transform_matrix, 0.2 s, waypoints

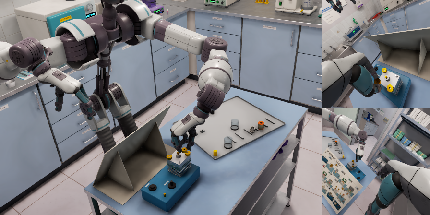R 447 -499 465, -1 1 -100, 94 35 0, 119, tips 21 -14 152, 30 130 154, 6 130 155. L 683 -189 201, 1 0 -100, 47 88 1, 8, tips 21 -38 153, 23 -77 155, 9 -55 79. Base. Camera 1390 -997 1075, -60 60 -53, 74 67 -8
right matrix: -0.350 0.937 -0.007 0.447 0.937 0.350 0.007 -0.499 0.009 -0.004 -1.000 0.465; gripper: 0.119; thumb: 0.021 -0.014 0.152; index: 0.030 0.130 0.154; middle: 0.006 0.130 0.155
left matrix: -0.883 0.469 0.006 0.683 0.469 0.883 0.003 -0.189 -0.005 0.005 -1.000 0.201; gripper: 0.008; thumb: 0.021 -0.038 0.153; index: 0.023 -0.077 0.155; middle: 0.009 -0.055 0.079
base: 0.000 0.000 0.000

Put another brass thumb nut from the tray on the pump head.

right matrix: -0.350 0.937 -0.006 0.447 0.937 0.350 0.008 -0.499 0.010 -0.003 -1.000 0.465
left matrix: -0.829 0.559 0.013 0.680 0.559 0.829 0.008 -0.214 -0.007 0.014 -1.000 0.190; gripper: 0.000; thumb: 0.022 -0.047 0.151; index: 0.025 -0.068 0.153
